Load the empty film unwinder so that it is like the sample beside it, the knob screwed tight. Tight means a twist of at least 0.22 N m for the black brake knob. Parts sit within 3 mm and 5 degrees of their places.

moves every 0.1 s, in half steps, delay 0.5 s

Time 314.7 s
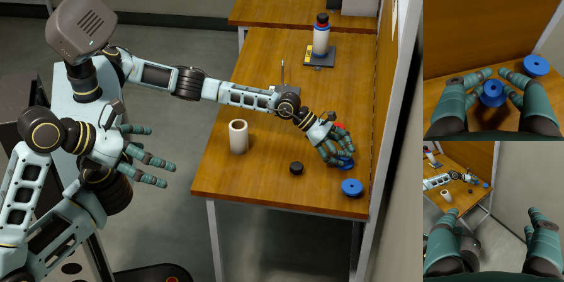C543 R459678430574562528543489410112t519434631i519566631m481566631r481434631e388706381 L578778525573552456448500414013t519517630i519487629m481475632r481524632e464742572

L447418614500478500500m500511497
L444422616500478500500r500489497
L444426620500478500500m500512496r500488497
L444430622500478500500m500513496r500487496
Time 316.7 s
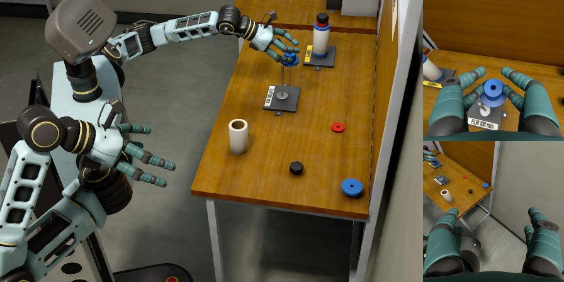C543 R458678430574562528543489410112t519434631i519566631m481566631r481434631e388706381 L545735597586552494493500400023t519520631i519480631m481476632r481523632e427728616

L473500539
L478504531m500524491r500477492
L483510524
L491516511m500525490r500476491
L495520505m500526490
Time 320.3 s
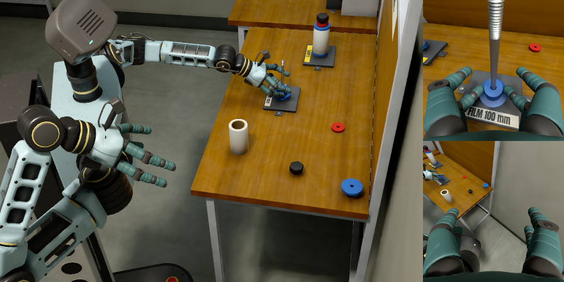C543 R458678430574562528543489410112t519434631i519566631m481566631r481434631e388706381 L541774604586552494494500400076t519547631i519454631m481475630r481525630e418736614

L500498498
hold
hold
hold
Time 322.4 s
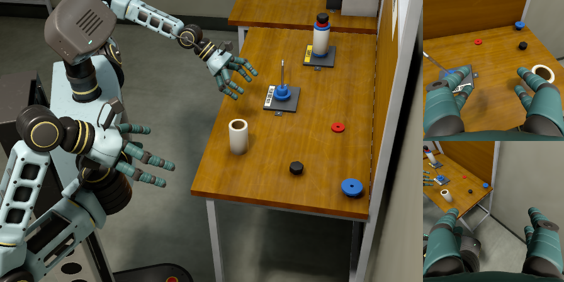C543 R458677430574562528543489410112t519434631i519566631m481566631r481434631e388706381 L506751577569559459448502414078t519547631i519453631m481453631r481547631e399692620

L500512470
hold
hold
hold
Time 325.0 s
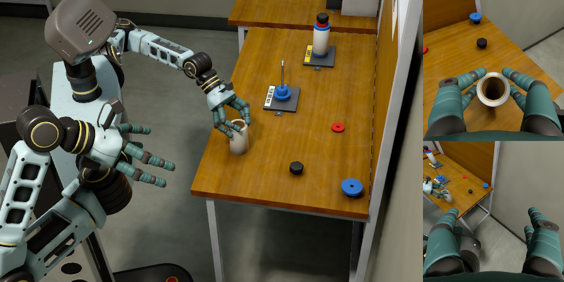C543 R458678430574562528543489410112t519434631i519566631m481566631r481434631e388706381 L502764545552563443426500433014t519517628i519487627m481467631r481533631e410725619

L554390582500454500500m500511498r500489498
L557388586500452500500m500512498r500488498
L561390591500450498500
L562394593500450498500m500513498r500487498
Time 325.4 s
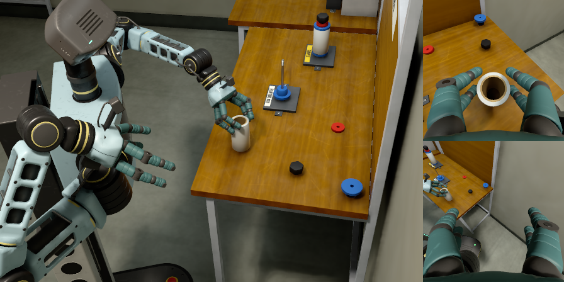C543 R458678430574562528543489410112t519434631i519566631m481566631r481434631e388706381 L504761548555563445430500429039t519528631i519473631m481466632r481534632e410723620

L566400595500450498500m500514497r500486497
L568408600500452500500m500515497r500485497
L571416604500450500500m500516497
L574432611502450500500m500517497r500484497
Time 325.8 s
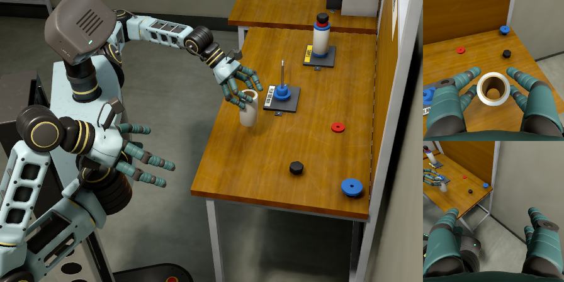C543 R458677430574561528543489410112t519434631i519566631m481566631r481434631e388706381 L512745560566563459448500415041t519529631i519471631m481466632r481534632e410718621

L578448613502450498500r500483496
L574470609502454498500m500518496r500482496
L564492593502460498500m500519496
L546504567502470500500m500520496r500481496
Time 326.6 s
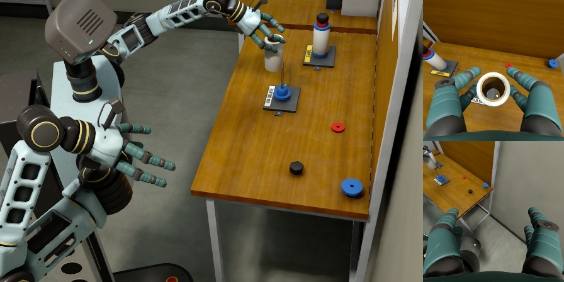C543 R458678430574562528543489410112t519434631i519566631m481566631r481434631e388706381 L535720594577563497497500400041t519529631i519471631m481466632r481533631e429722617

Lm500524494
Lr500477494
L500500502m500525493r500476494
L501500506m500526493
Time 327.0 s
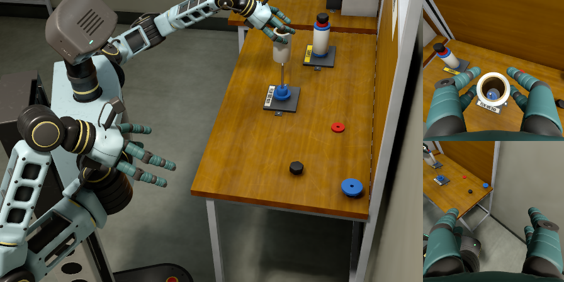C543 R458678430574562528543489410112t519434631i519566631m481566631r481434631e388706381 L541720602577564508510500400041t519529631i519471631m481467632r481533631e434722615

L503502510r500475493
L503506508m500527492r500474493
L501514506m500528492
L500526502r500473493
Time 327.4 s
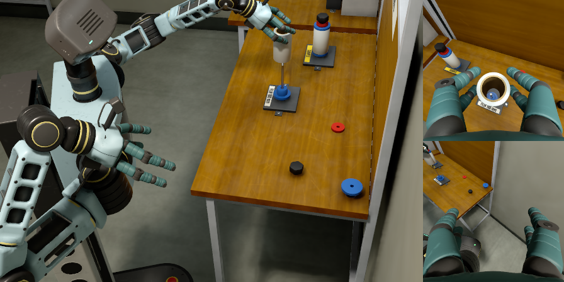C543 R458678430574562528543489410112t519434631i519566631m481566631r481434631e388706381 L541720603577563509511500401041t519529631i519471631m481467632r481533631e434722615

L498542500m500529491r500472492
L498556500m500530491
L496572499r500471492
L498586500m500531491r500470491
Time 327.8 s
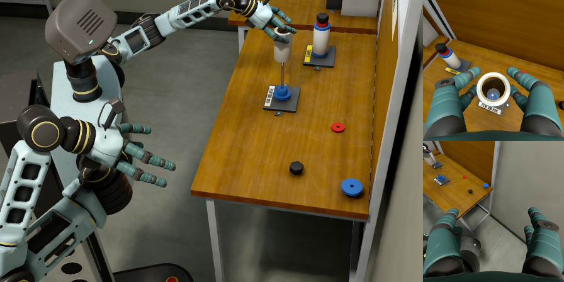C543 R458678430574562528543489410112t519434631i519566631m481566631r481434631e388706381 L542721604577563509511500401041t519529631i519471631m481467631r481533631e434723615

L498592500m500531490
L498590500m500532490r500469491
L496580497r500468490
L496566497m500533489
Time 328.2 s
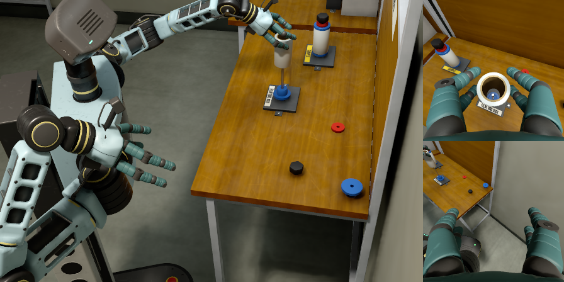C543 R458678430574562528543489410112t519434631i519566631m481566631r481434631e388706381 L542728604577563509511500401041t519529631i519471631m481467631r481533631e432724615

L496552497m500534489r500467489
L498538500
L498530500m500535488r500466489
L498526500r500465488
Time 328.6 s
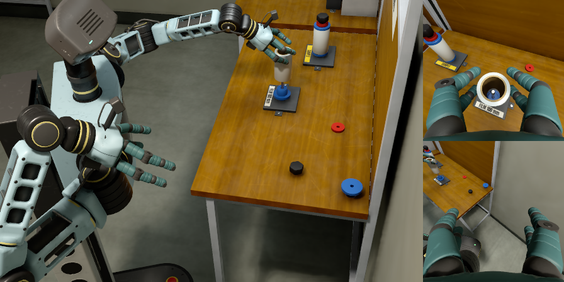C543 R458678430574562528543489410112t519434631i519566631m481566631r481434631e388706381 L542742604577563509511500401041t519529631i519471631m481467631r481533631e428727615

L498524500m500536487
L498524500r500464488
L498524500m500537487r500464487
L498526500m500538486r500463487
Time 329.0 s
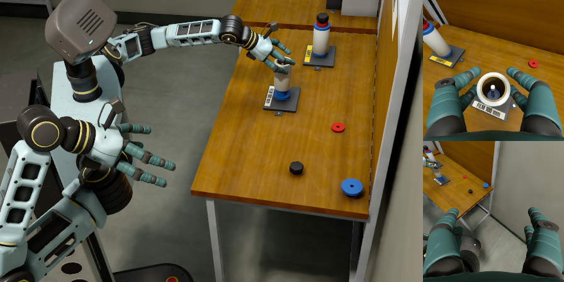C543 R458678430574562528543489410112t519434631i519566631m481566631r481434631e388706381 L542750604577563509511500401041t519529631i519471631m481467631r481533631e426729615

L498530500
L500534500r500462486
L502532500m500539485
Lm500540485r500461485
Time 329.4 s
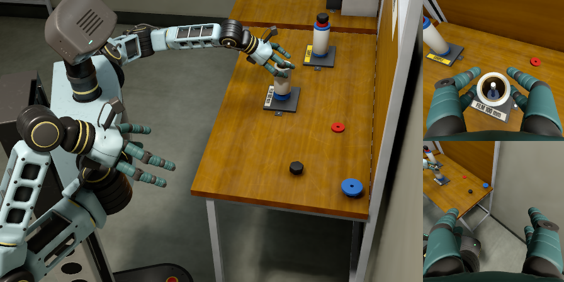C543 R458677430574562528543489410112t519434631i519566631m481566631r481434631e388706381 L542754604577563509511500401041t519529631i519471631m481467631r481533631e425730615

hold
Lm500541484r500460485
hold
Lm500542483r500459484
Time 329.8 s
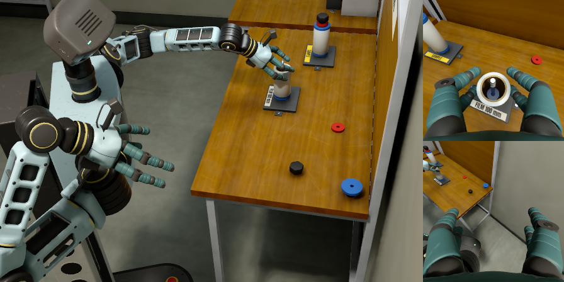C543 R458678430574561528543489410112t519434631i519566631m481566631r481434631e388706381 L541757604577563509511501401041t519529631i519471631m481467631r481533631e425731615

hold
L500512500t500513500i500487500m500531490r500470490
L500504500t500525500i500475500m500518498r500482498
L500500500t500527500i500472500m500510501r500490502
Lm500506503r500495503
Lm500502503r500500503
Lm500497502r500505502
Lm500493501r500509501
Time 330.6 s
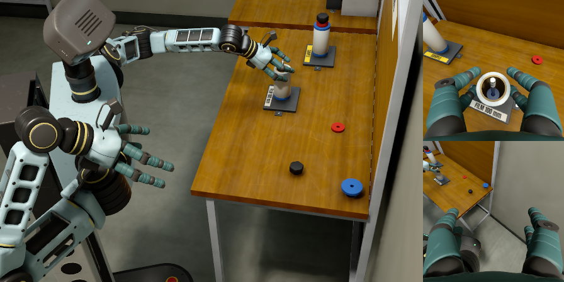C543 R458678430574561528543489410112t519434631i519566631m481566631r481434631e388706381 L541757604577563509511501401045t519531631i519470631m481467631r481532631e425732615

Lm500488500r500512500
Lm500482497r500518497
L508484499500502498500m500483496r500516496
L524462499500506498500m500487496r500513496
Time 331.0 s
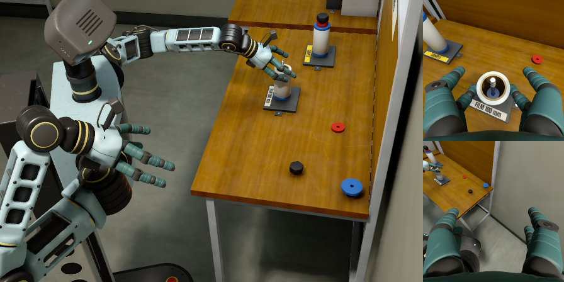C543 R458678430574562528543489410112t519434631i519566631m481566631r481434631e388706381 L541757604577563509511500401097t519557631i519444631m481466634r481534634e425731615

L548438490498510498500t500489500i500511500m500503498r500496498
L568420475499514496500t500493501i500511502m500508501r500493501
L579420448499518496500t500497500i500504500m500503500r500498500
L581432420499520494500t500496499i500504499m500503499r500497499
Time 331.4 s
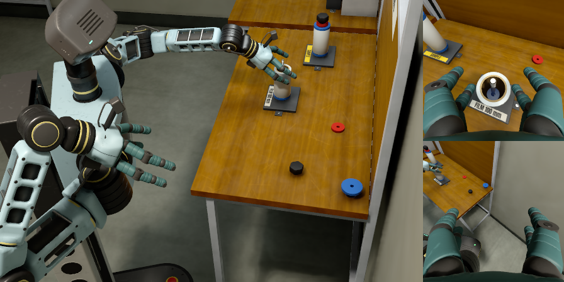C543 R458677430574562528543489410112t519434631i519566631m481566631r481434631e388705381 L542758604577563509511500401099t519558631i519442631m481455635r481545635e425732615

L574454395501522494500t500497499i500502499m500501499r500499499
L565480377501520494500m500502499
L554500368501520494500t500495500i500507500m500506500r500494500
L542518362499520494500t500485500i500522499m500522499r500479499
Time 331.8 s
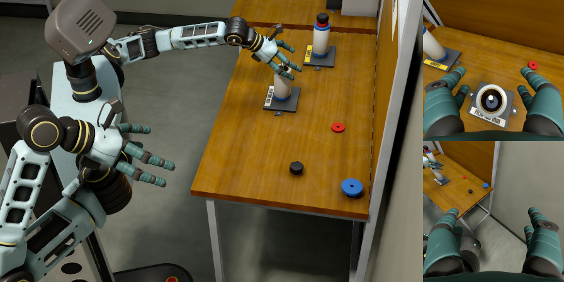C543 R458677430574562528543489410112t519434631i519566631m481566631r481434631e388706381 L547750603578563505507500400086t519551632i519448632m481449632r481551632e431731613

L535528359499520494500t500500501i500501500m500501500r500499500
L529536359499520494500t500504500i500495500m500496500
L522542360499520494500
L520546361499518494500e532534438
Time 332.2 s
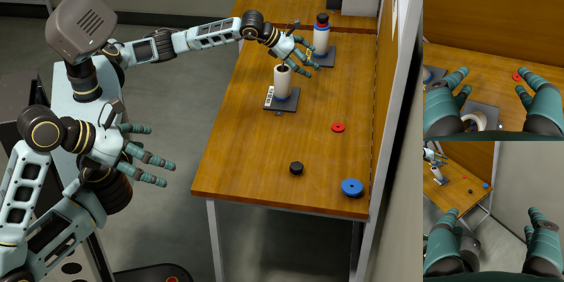C543 R458678430574562528543489410112t519434631i519566631m481566631r481434631e388706381 L560742589579561496496499400080t519548631i519452631m481452631r481549631e445731606

L516550361499518494500
L514550361499518494500
L512552362499520496500
L510550362499520496500
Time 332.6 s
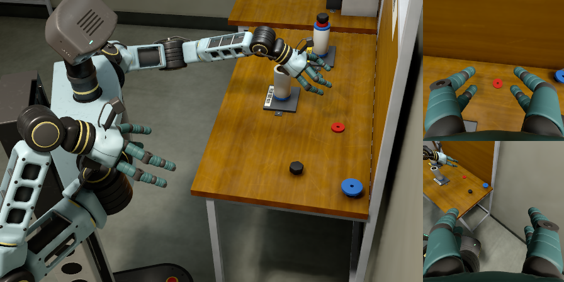C543 R458678430574562528543489410112t519434631i519566631m481566631r481434631e388706381 L566746568580559488485499401068t519544632i519459631m481459631r481542632e453734598

L510552362499520496500
L510550362499518494500
L508550362499518494500
L508548362499518494500
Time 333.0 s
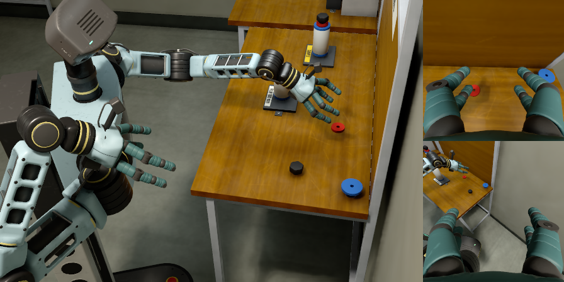C543 R458678430574562528543489410112t519434631i519566631m481566631r481434631e388706381 L570753546580556480476500403078t519547631i519453631m481454631r481547631e458739588

L506542374499518496500
L506532394499514496500
L502522424498510498500
L500512458
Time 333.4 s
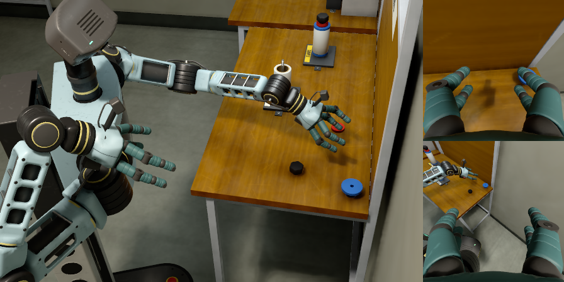C543 R458678430574562528543489410112t519434631i519566631m481566631r481434631e388706381 L572761524579554471466500406078t519547631i519453631m481454631r481547631e462742577

hold
hold
hold
hold
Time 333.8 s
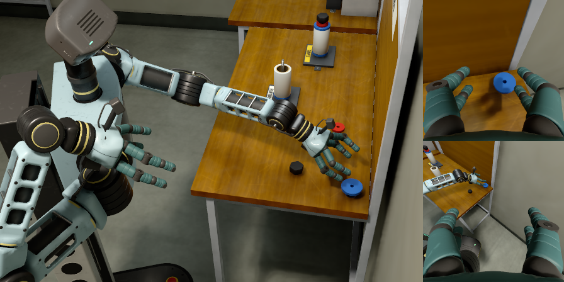C543 R458678430574562528543489410112t519434631i519566631m481566631r481434631e388706381 L574769503577552464457500410078t519547631i519453631m481454631r481547631e466742564

hold
hold
hold
L497498504
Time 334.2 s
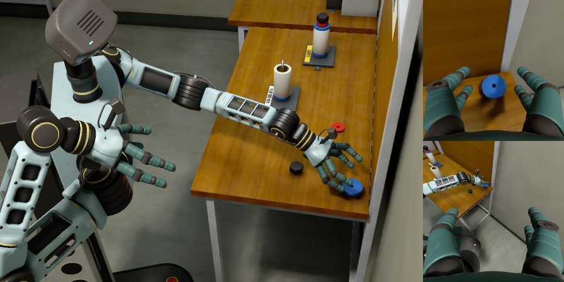C543 R458678430574562528543489410112t519434631i519566631m481566631r481434631e388706381 L574770498577552462455500411078t519547631i519453631m481454631r481547631e467742560

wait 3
L504510497
L511522493
L518532488
L520534486t500494500i500505500m500505500r500495500
L517532490t500488500i500512500m500511500r500489500
L511526493t500488500m500511500
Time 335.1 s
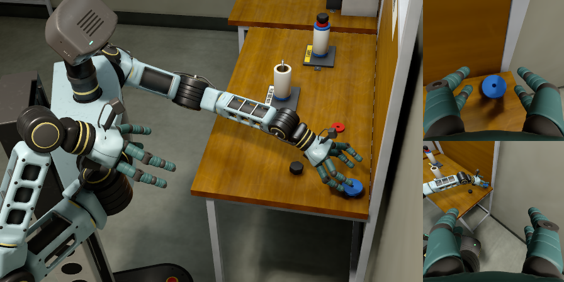C543 R458678430574562528543489410112t519434631i519566631m481566631r481434631e388706381 L574770498577552462455500411078t519547631i519453631m481454631r481547631e467742560

Lt500488500i500511500m500511500r500489500
L500508500t500495500i500505500m500505500r500495500
Lt500496500i500505500m500505500r500495500
Lm500503499r500497499
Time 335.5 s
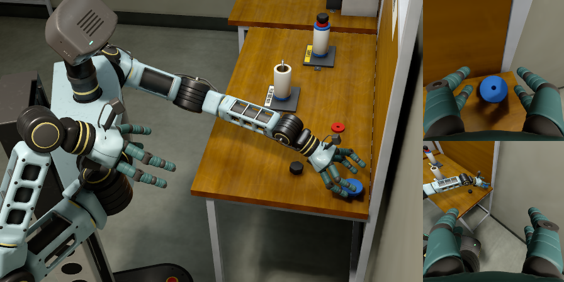C543 R458678430574562528543489410112t519434631i519566631m481566631r481434631e388706381 L577775496576552462455500411074t519545631i519455631m481455631r481545631e468741556

Lt500493499i500511498m500512498r500488498
Lt500487497i500520495m500522495r500478495
Lt500484496i500524493m500527493r500473493
L495490509t500505501i500495501m500503500r500496500
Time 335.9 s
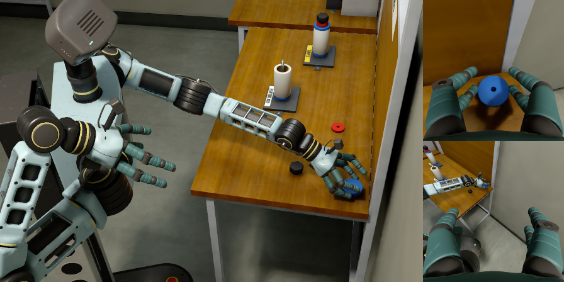C543 R458678430574562528543489410112t519434631i519566631m481566631r481434631e388706381 L578778495577552462455500411050t519532631i519466631m481465631r481535632e469739553

L488470527500498498500t500510502i500487503m500504500r500496500
L481448550500494498500r500495500
L472428577500490500500m500506500r500494500e477522582
L465418596500488500500r500493499
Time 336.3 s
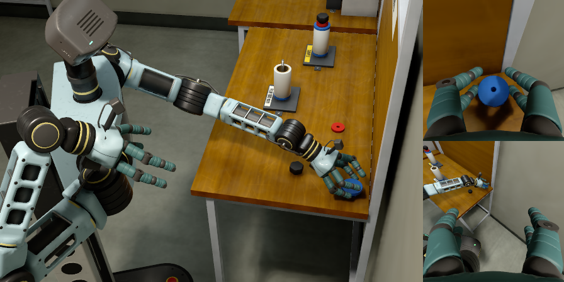C543 R458678430574562528543489410112t519434631i519566631m481566631r481434631e388706381 L578778495577552462455500411028t519523630i519479629m481467631r481534631e469739552

L459416610500486500500m500507499r500492499
L458420618500486500500m500508499r500491499
L456426621500486500500m500509499r500491499
L455432625500486500500m500510499r500490499
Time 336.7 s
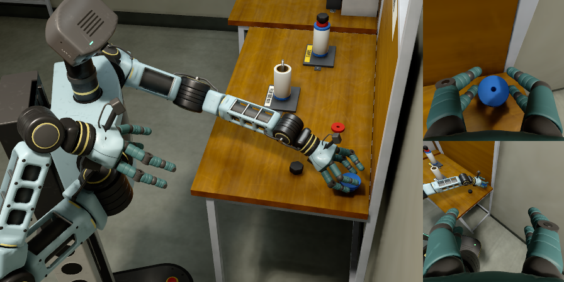C543 R459678430574562528543489410112t519434631i519566631m481566631r481434631e388706381 L576774500577551463457500410042t519530631i519472631m481466631r481534631e468741557

L455436627500486500500
L453440629500486500500m500511498r500489499
L453444631500486500500
L452448633500486500500m500512498r500488498
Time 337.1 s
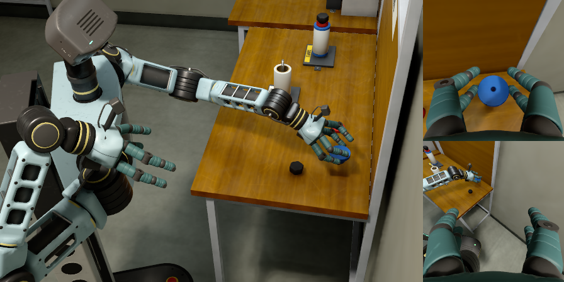C543 R458678430574562528543489410112t519434631i519566631m481566631r481434631e388706381 L571761516580552469463500407044t519530631i519470631m481466632r481534631e463743572

L452452633500486500500m500512498r500487498e439482577
L452454633500486500500m500513498
L452458635500484500500r500486497
L452458635500484500500m500514497
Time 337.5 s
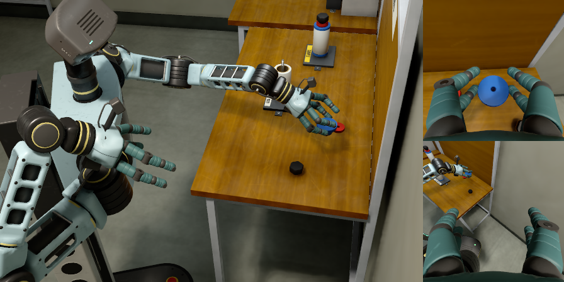C543 R458678430574562528543489410112t519434631i519566631m481566631r481434631e388706381 L564752536582552475470500405044t519530631i519470631m481466632r481534632e456742586

L450462635500484500500m500515497r500485497
L450462635500486500500r500485497
L452464635500486500500m500516497r500484497
L455466625500486500500r500483497
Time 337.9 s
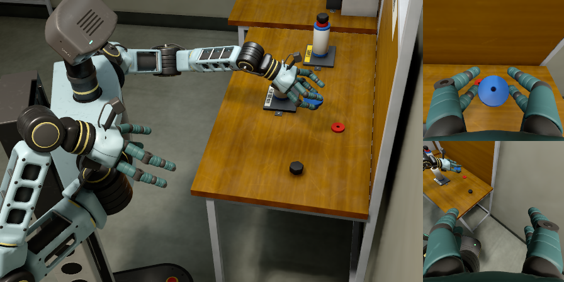C543 R458678430574562528543489410112t519434631i519566631m481566631r481434631e388706381 L557744556584551481477500403044t519530631i519470631m481466631r481534632e447740599

L462470606500486500500m500517497
L472476577
L482484544500492500500m500518496r500482496
L491492519500496500500r500481496
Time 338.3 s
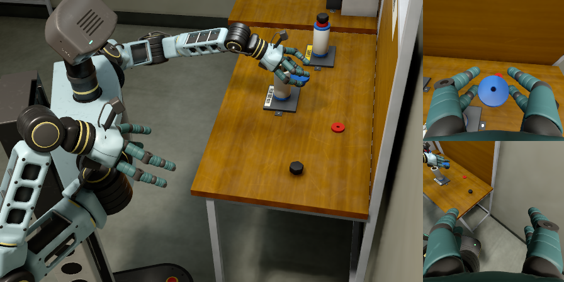C543 R458678430574562528543489410112t519434631i519566631m481566631r481434631e388706381 L550739577585551488485500401044t519530631i519470631m481466631r481534631e436734609

Lm500519496
Lr500480496
Lm500520496
Lr500479495
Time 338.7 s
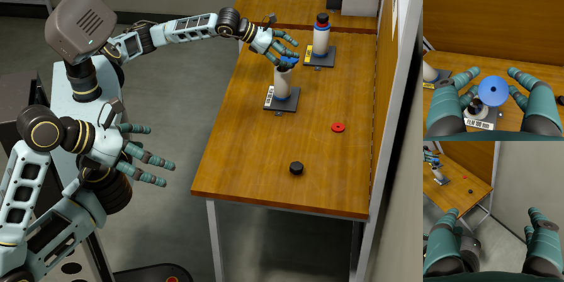C543 R458677430574562528543489410112t519434631i519566631m481566631r481434631e388706381 L544735593586551493492500400044t519530631i519470631m481467631r481533631e427728616

Lm500521495
Lr500478495
Lm500522495
L498498498r500477495
Lm500523494
hold
Lm500524494r500476494
hold
Lm500525494r500475494
L498500500
L494500513m500526493r500474493
L490500531
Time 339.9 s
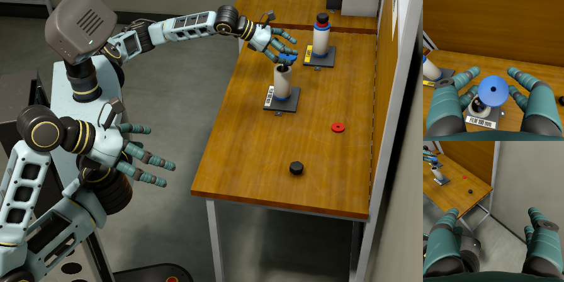C543 R458678430574562528543489410112t519434631i519566631m481566631r481434631e388706381 L544734595586551494493500400044t519530631i519470631m481467631r481533631e426727616

L486500545r500473493
L483500550m500527493
L486504543
L488508531m500528492r500472492
L494514517
L497518510m500529492r500471492
L498524502
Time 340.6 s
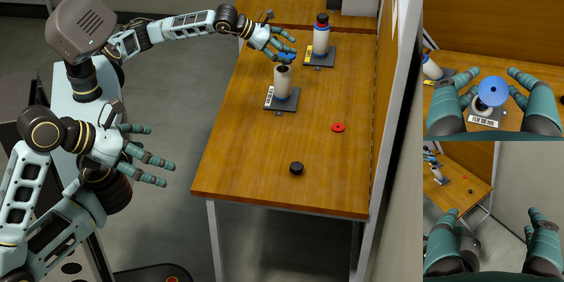C543 R458678430574562528543489410112t519434631i519566631m481566631r481434631e388706381 L543734598586551494493500400044t519530631i519470631m481467631r481533631e424726617

L498528500r500470492
L498536500m500530491
L498540500r500470491
L498544500m500531491r500469491
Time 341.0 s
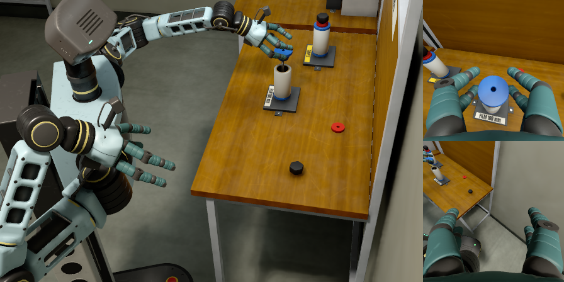C543 R458677430574562528543489410112t519434631i519566631m481566631r481434631e388706381 L541735604586551494493500400044t519530631i519470631m481467631r481533631e420724618

L498542498
L498534498
L498524498t500506500i500494500m500527492r500473492
Lt500518500i500482500m500515497r500485497
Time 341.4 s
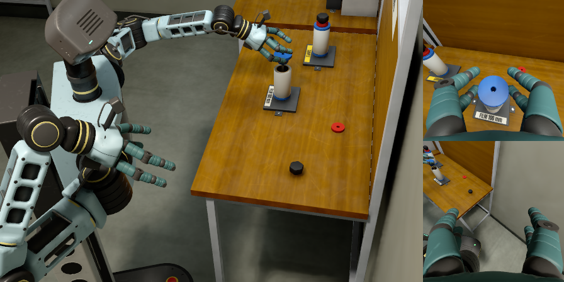C543 R458677430574562528543489410112t519434631i519566631m481566631r481434631e388706381 L541740604586551494493500400044t519530631i519470631m481467631r481533631e419725618

L498504500t500527500i500473500m500502502r500499502
L498502500m500497503r500504503
Lm500493503r500508503
Lm500489502r500512502
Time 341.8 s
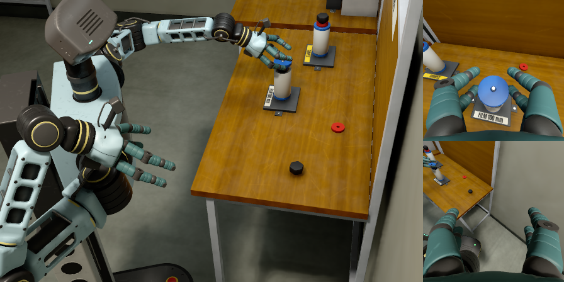C543 R458677430574562528543489410112t519434631i519566631m481566631r481434631e388706381 L541746604586551494493500400044t519530631i519470631m481467631r481533631e419726618

Lm500484499r500517499
Lm500483497r500517497
Lm500486497r500513497
Lt500495500i500505500m500497498r500503498
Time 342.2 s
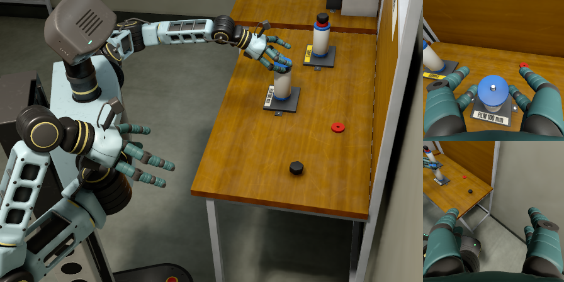C543 R458678430574561528543489410112t519434631i519566631m481566631r481434631e388706381 L541748604586551494493500400089t519554631i519448632m481465633r481535633e418727618

L500492500t500494500
L500484498t500490500i500509500m500507499r500493499
L500476498t500494500i500510500m500510499r500490499
L500472498t500491500i500509500m500511499r500490499
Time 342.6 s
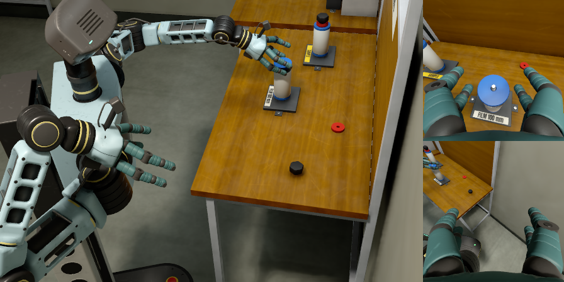C543 R458677430574562528543489410112t519434631i519566631m481566631r481434631e388706381 L541748604586551494493500400099t519558631i519443631m481451633r481550634e418727618

L500476500t500487500i500512500m500512500r500489500
L500480500t500487500i500512500m500512500r500488500
L498486500t500488500i500512500m500513500r500488500
L498490500t500488500i500512500m500512500r500488500
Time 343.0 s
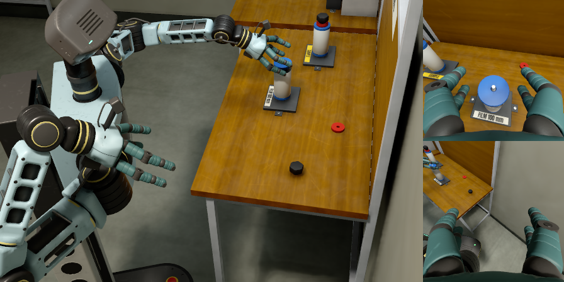C543 R458677430574562528543489410112t519434631i519566631m481566631r481434631e388706381 L541747604586551494493500400088t519552631i519447631m481448632r481553632e419726618

L498496498t500488500i500512500m500512500r500488500
L498502498t500488500i500512500m500512500r500488500
L498508498t500489500i500512500m500512500r500488500
L498512500t500495500i500507500m500505500r500493500
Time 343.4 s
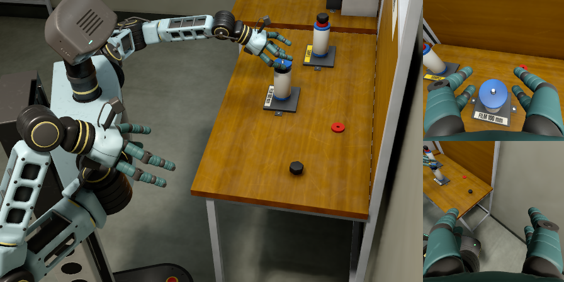C543 R458678430574562528543489410112t519434631i519566631m481566631r481434631e388706381 L541743604586551494493500400063t519539631i519460631m481461631r481540631e419726618

L498518500t500496500i500506500m500505500r500495500
L500522500i500503499m500503499r500497499
L500528500t500493498i500511497m500511497r500490497
L500534500t500487495i500519492m500520492r500480492
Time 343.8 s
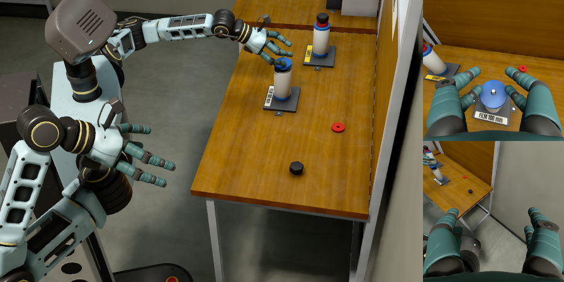C543 R458677430574562528543489410112t519434631i519566631m481566631r481434631e388706381 L541743604586551494493500400036t519525631i519473631m481474631r481527631e419725618

L498538500t500485494i500522490m500524490r500476490
L500542500t500504502i500495502m500497502r500503502
L500546500m500492504r500510505
L502546502m500491504r500512505
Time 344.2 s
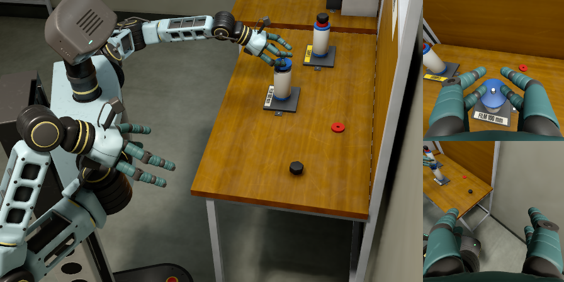C543 R458677430574562528543489410112t519434631i519566631m481566631r481434631e388706381 L541744604586551494493500400021t519518631i519481631m481481631r481520631e419726618

L504542503m500490504r500513505
L504534503m500490504r500514505
Lm500489504r500516505
Lm500488504r500517505
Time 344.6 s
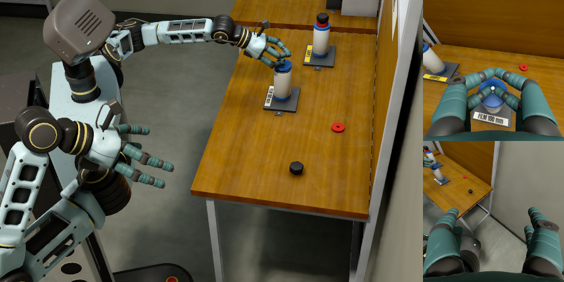C543 R458678430574561528543489410112t519434631i519566631m481566631r481434631e388706381 L541746604587550494493501400000t519508628i519495626m481490628r481508627e418727618

Lm500487504r500519505
Lm500486504r500520505
L504530503m500485505r500522506
L504514503m500484505r500523506
